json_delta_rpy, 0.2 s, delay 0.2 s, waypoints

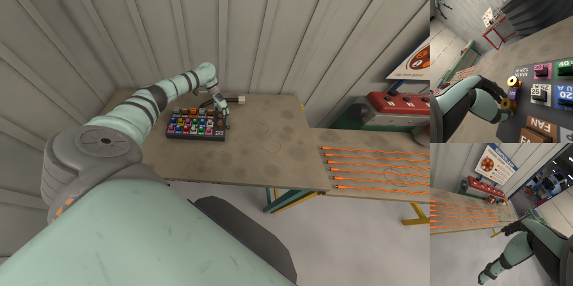R 356 -472 398, 0 0 -100, 91 -42 0, 81, tips 13 -10 103, 18 89 104, 3 90 105. L 510 328 71, -1 1 -100, 13 99 1, 23, tips 12 -22 105, 19 -58 106, 3 -57 106. Base. Camera 67 41 598, 45 33 -83, 57 -82 -2

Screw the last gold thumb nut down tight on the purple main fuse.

{"right": {"position": {"x": 0.0, "y": 0.8, "z": 0.2}, "rotation": {"roll": -0.1, "pitch": -0.3, "yaw": 0.0}}, "left": {"position": {"x": -0.5, "y": 2.2, "z": -0.5}, "rotation": {"roll": -0.2, "pitch": -0.2, "yaw": 49.4}, "grip": 0.39, "thumb": {"thumb_x": 0.0, "thumb_y": 4.0, "thumb_z": 0.0}, "index": {"index_x": 0.1, "index_y": -4.0, "index_z": 0.1}, "middle": {"middle_x": 0.0, "middle_y": -4.0, "middle_z": 0.0}}, "base": {"forward": 0.3, "left": -0.3, "turn_left": 0.0}}
